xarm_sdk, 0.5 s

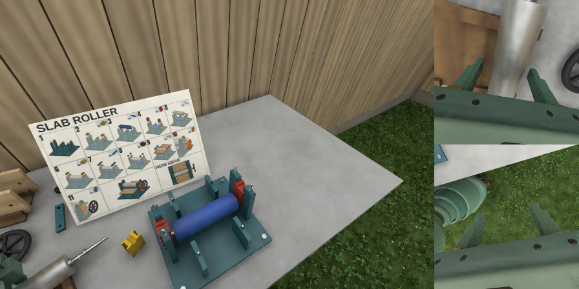R 321 -423 304, 1 1 -100, 39 -92 0, 76. L 284 399 36, 0 0 -100, 79 61 0, 76. Base. Head -6 43. Camera 153 -8 566, 73 -7 -68, -10 -100 0
right.set_servo_cartesian([320.6, -422.6, 303.5, -179.8, -0.5, 23.2])
right.set_gripper_position(585)
left.set_servo_cartesian([283.6, 398.6, 36.4, 179.9, 0.1, 127.9])
left.set_gripper_position(585)
base.move(0.0, 0.0, 0.0)
head.move(-5.6, 43.1)

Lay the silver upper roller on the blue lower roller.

right.set_servo_cartesian([320.6, -422.6, 303.5, -179.7, -0.5, 23.2])
left.set_servo_cartesian([283.3, 399.0, 37.0, 179.8, -0.1, 127.5])
left.set_gripper_position(304)
base.move(-0.1, 0.2, 0.0)
